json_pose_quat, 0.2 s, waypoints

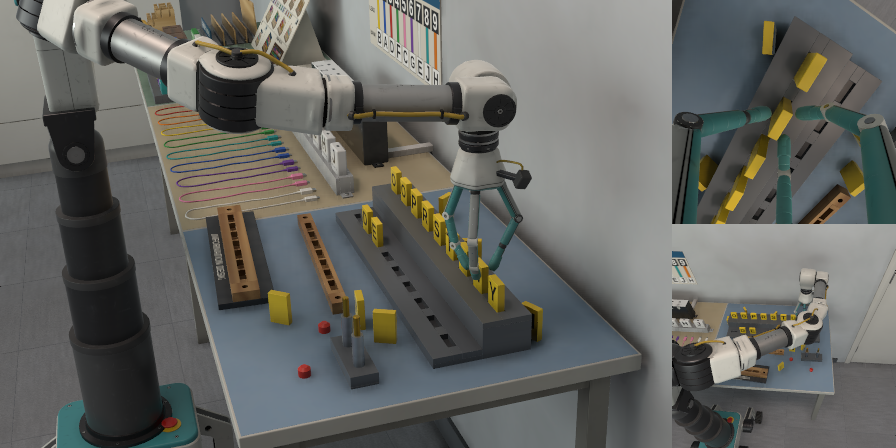R 607 -504 103, 0 0 -100, -100 0 0, 31, tips 0 -23 199, 18 11 199, -18 11 199. Base. Camera 103 -1774 813, 19 89 -42, 97 -24 -6
{"arm": {"position": [0.607, -0.504, 0.103], "rotation": [0.001, -0.708, 0.706, 0.000], "gripper": 0.031, "thumb": [0.000, -0.023, 0.199], "index": [0.018, 0.011, 0.199], "middle": [-0.018, 0.011, 0.199]}, "base": [0.000, 0.000, 0.000]}

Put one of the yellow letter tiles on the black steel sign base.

{"arm": {"position": [0.607, -0.504, 0.094], "rotation": [0.002, -0.708, 0.706, -0.001], "gripper": 0.034, "thumb": [0.000, -0.024, 0.200], "index": [0.020, 0.011, 0.200], "middle": [-0.021, 0.012, 0.200]}}
